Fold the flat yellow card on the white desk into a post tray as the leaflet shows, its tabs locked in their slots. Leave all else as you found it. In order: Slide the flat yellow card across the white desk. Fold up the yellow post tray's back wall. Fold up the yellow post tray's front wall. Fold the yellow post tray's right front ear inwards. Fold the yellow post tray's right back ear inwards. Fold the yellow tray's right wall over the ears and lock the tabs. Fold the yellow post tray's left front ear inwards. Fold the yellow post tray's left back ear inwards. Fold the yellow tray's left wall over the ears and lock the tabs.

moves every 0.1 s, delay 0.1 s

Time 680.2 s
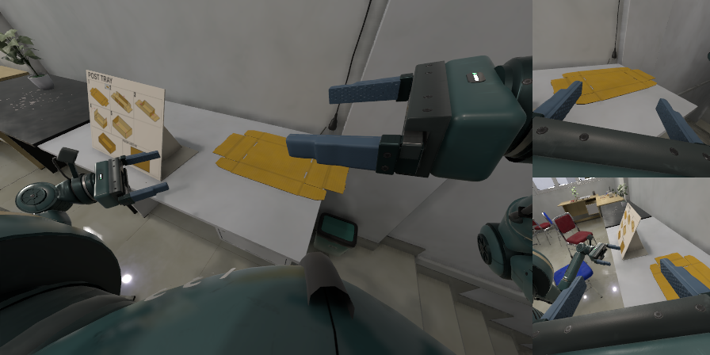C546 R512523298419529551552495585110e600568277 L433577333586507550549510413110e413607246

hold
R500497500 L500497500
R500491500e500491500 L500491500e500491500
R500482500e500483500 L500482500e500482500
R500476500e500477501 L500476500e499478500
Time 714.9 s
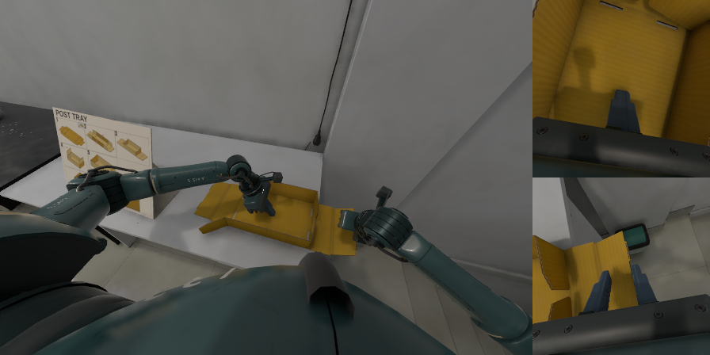C546 R568621319515584552595502469029e611589236 L508629333547588489476501403000e412572311

R528512492499500498500 L498516497
R513518497
R500520502500500500500
R490506504502500505500 L497515498
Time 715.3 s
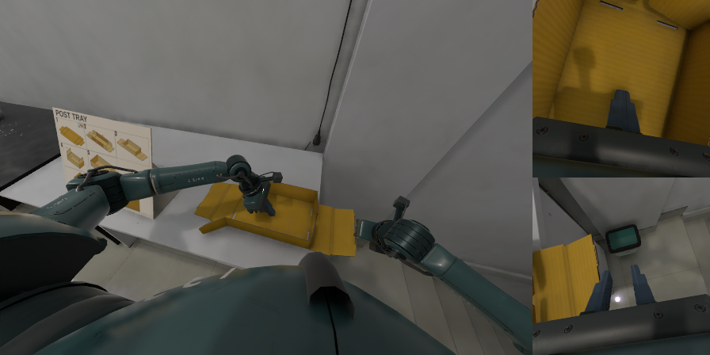C546 R575628317517584552595501469029e614587230 L507629333547588489476501403000e412572311

R484489506503500511500
R480482507504500515500
R477485509505500517500
R477492509506500518500
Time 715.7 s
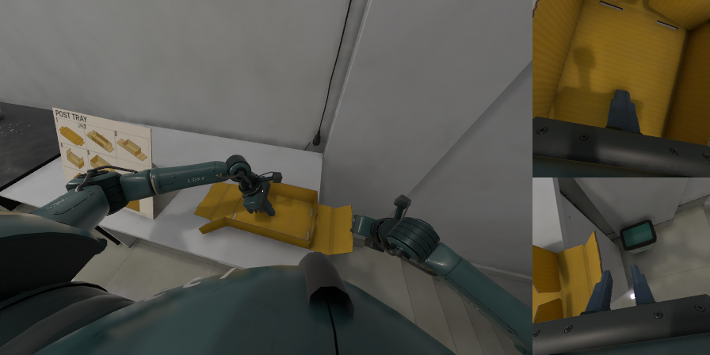C546 R568622319500582557593521470028e614587230 L507629334547587489476501403000e412572311

R479499508506500518500
R484506506505500518500
R489510504505500517500
R495512502503500511500
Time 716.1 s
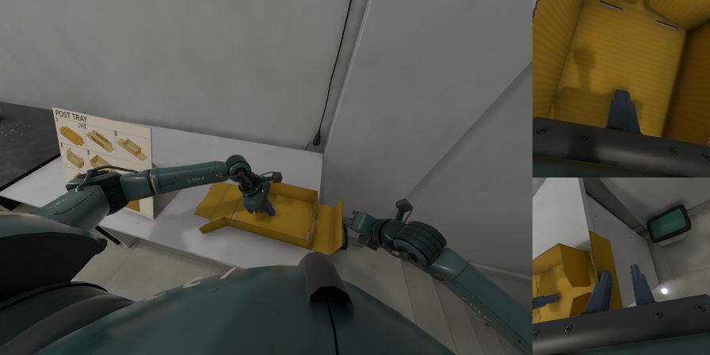C546 R561623321478573565583549473028e614588224 L507629333547587489476501403000e412572311

R498511501
R497503502
R494493503
R492486504
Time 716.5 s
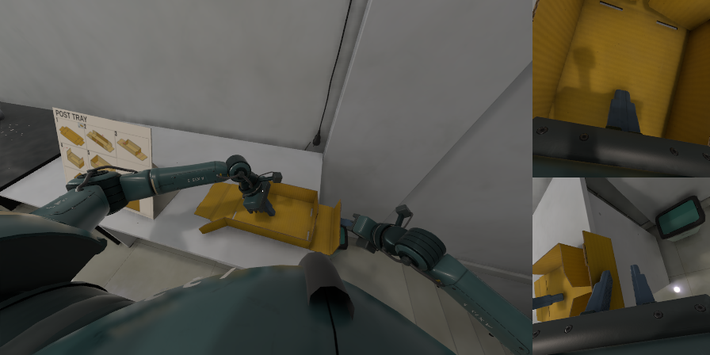C546 R560623321477573565582550473028e613589223 L507629333547587489476501403000e412572311

R490484504500499500509
R488484505
R485485506500500500518e495504515
R481488507
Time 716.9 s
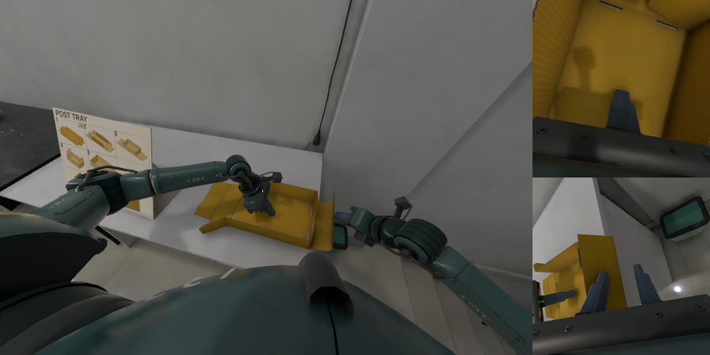C546 R555616323477573565582550473046e612590228 L507629333547587489476501403000e412572311

R479491508500500500514
R477496509
R478500509
R486502506
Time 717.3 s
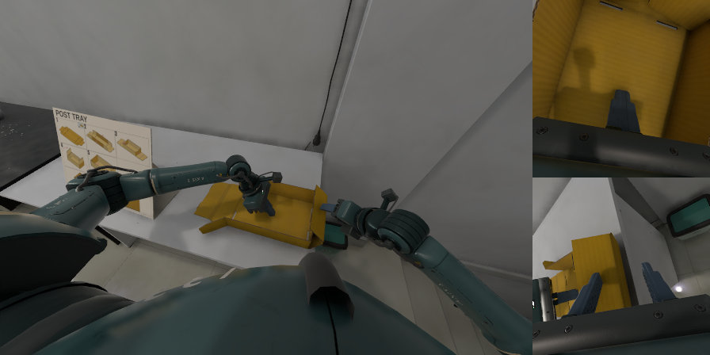C546 R546613326476572565582551473059e606595235 L507629333547587489476501403000e412573311

hold
hold
hold
R491504505499500498491
R482506508499500497474
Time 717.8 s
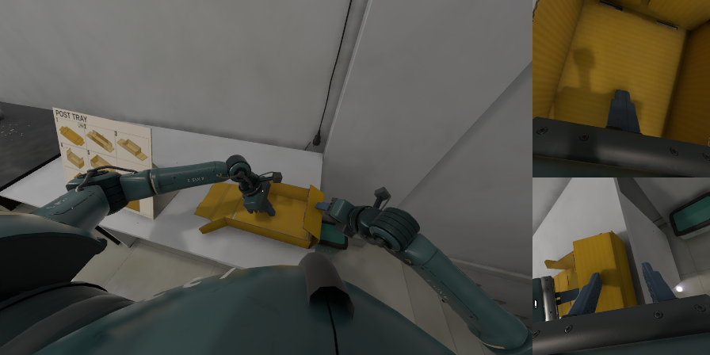C546 R544613326477572565582550473060e604596237 L507629333547587489476501403000e412573311

R483508509498500495500
R489510507497500492472
R495511506495500487500
R499513505494500483477e488497527
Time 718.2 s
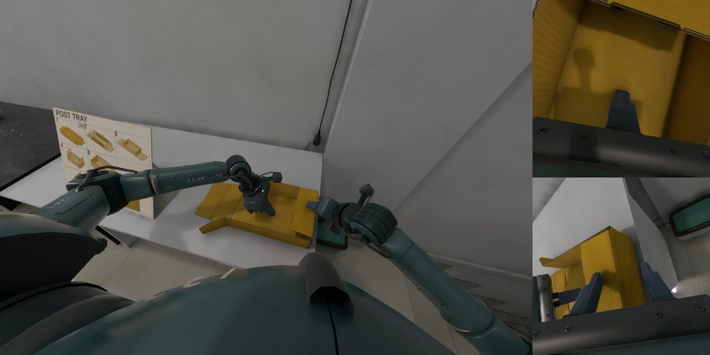C546 R538616329483576563586542473048e597599245 L507629334548587489476501403000e412573311

R502514505493500481500e496488533
R503514504493501481500e499481537
R503515503494501481500e498479535
R503516502495501483496e496482530
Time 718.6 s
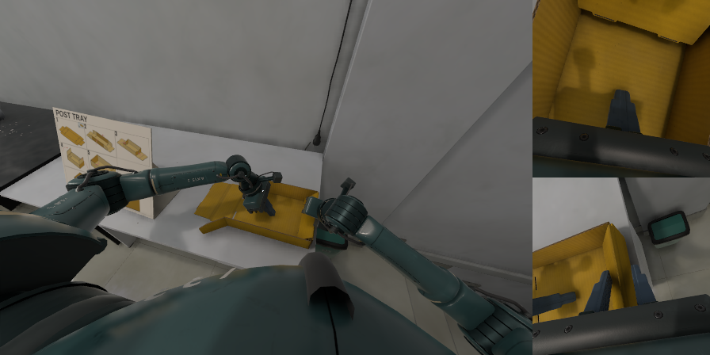C546 R537620330504583556594516470030e595592260 L508629333548587489476501403000e412572311

R502519501497501488500e499483523
R503522500500501492487e504483517
R504522500e505487510
R505521500e504493504
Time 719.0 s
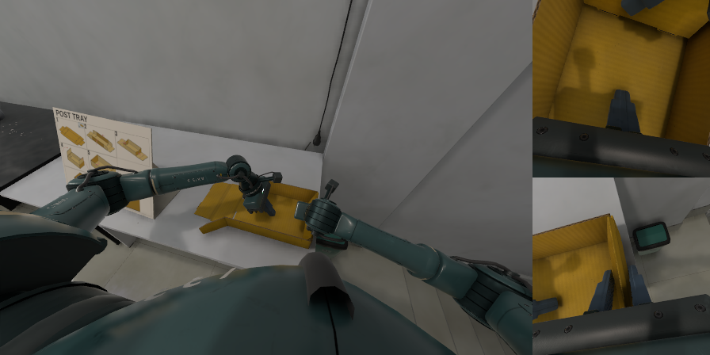C546 R537626331516581556595502470016e596585268 L508629334548587489476501403000e412573311

R504522499e502498501
R504523500e502500499
R504522500
hold
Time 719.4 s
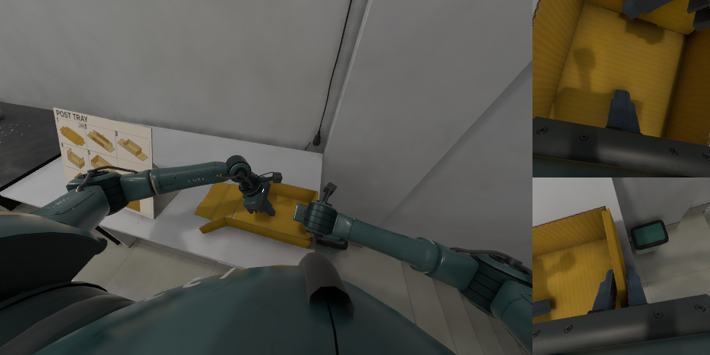C546 R537628331516583553595501468016e596583270 L508630334548587490476502403000e412573311

R504518502
R504516502
R504510502e503497500
R504505502504499497492e505491505
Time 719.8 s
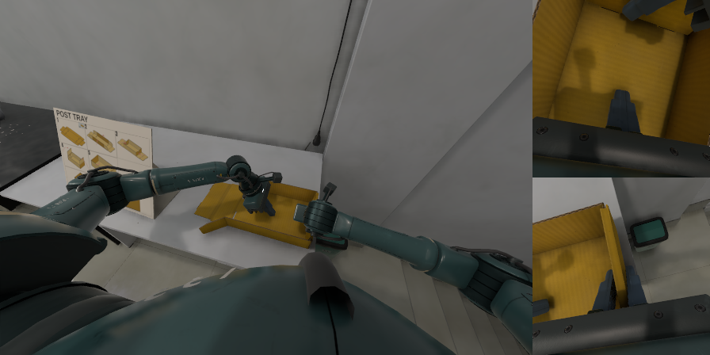C546 R537628330516584551595501469016e597582271 L508629334548587490476502403000e412573311

R504503502504499497492e504493503
R504503503505499497493
R502504503505498498495
R502504503505499498495
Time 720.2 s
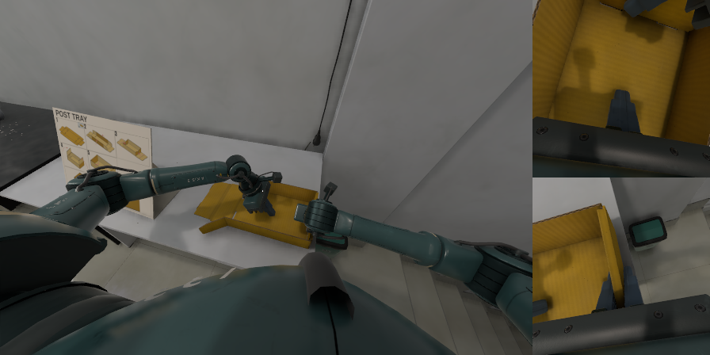C546 R537628330516584551595501469009e598580271 L507629333548587489476501403000e412573311

hold
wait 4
R502510503
R502515503e499501500
R502517503e500498502
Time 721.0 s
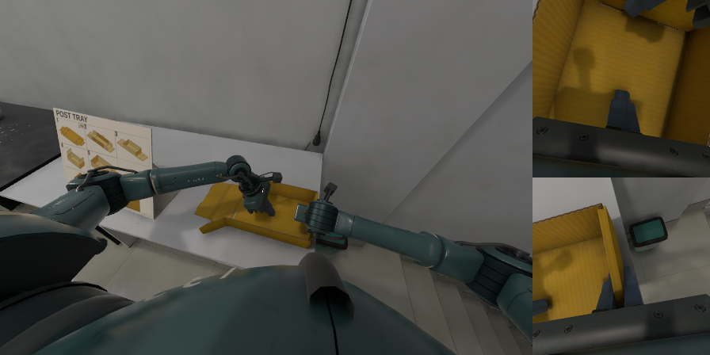C546 R537628330516584551595501469009e598579272 L508630334548587490476502403000e412573311

R502517503505500497511e500499502
R503517503504500496500
R504516502504500494515
R507515502503500489500e492499507
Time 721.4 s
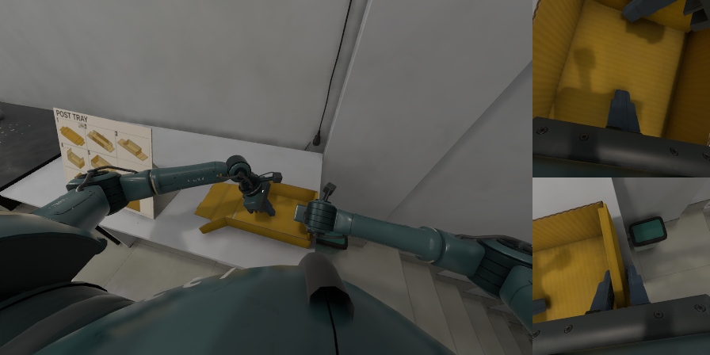C546 R537629330518585550595497470028e598577274 L508629334548587490476502403000e412573311

R509514501501500486500e488493514
R508514502502501489500e490497509
Re494503502
R505513503505501496500
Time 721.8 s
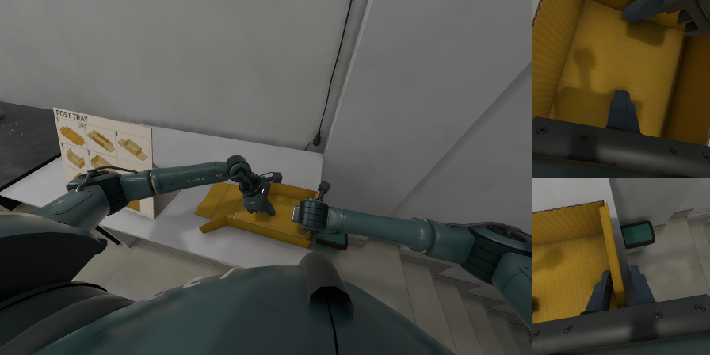C546 R538629330526584547595487471028e595573279 L508629334548587490476502403000e412573311

hold
hold
R503497504507501501503e504492502 L497504498
R501480504508501504507e510482504 L497493498
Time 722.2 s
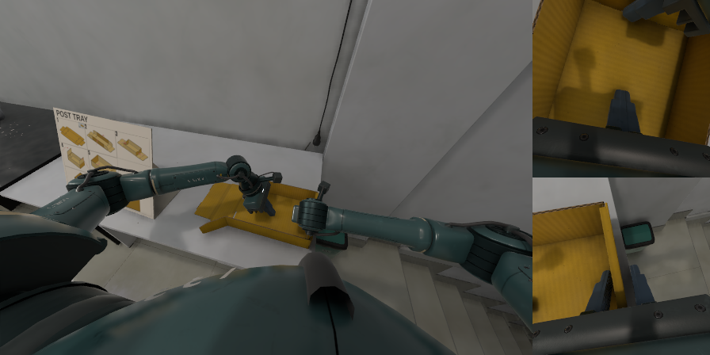C546 R538628329525584548595489470031e596571278 L507629333547588489476501403000e412572311

R498461505508501506500e512479503 L496482498
R494452503505499506485 L497472499500500499500
R490464503502494504500 L496471500499500498500
R485481505500488502500 L494472500499500498500
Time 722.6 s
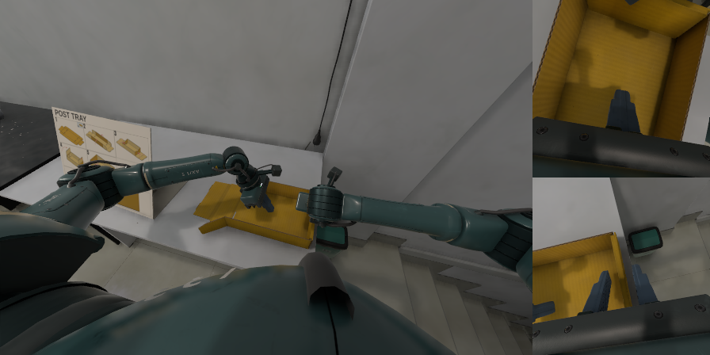C546 R536611330516583554596499473024e600563280 L505619332547587488476500403000e409568311

R482492505499484501500 L490474498499500498500
R480497505498482501500 L485477494499500498500
R480499505497481500500 L481484491499499497500
R480499505497481500500 L477492487499499496500
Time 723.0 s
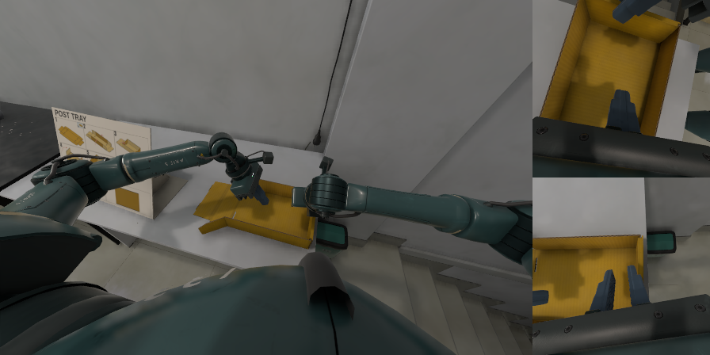C546 R528609332501584554600499499020e599560281 L499609330550586488476500403000e401564308

R480500505497481500500 L475498485499499496500
R481502504497481500500 L474501485499499497500
R482504503498481500500 L474501485499499498500
R483506503498481500500 L474502485500499498500
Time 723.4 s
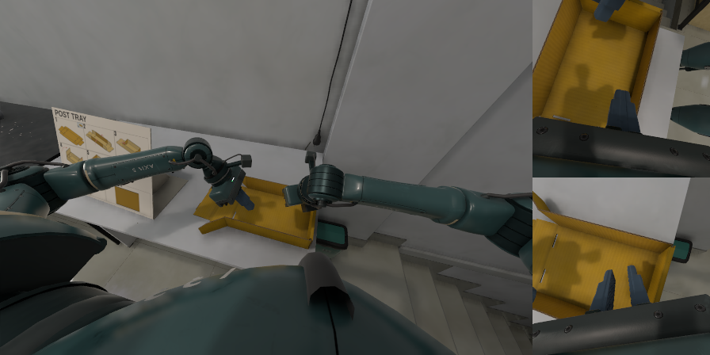C546 R519609334487587548596499528020e598558283 L488608324554583488478500402000e389560299

R483509504497481500500e494496505 L474502485500499498500
R483513504498481500500e493497505 L474502485499499498500
R484518503498481499500 L474501485499499498500
R486523502498481499500 L474502485499499497500
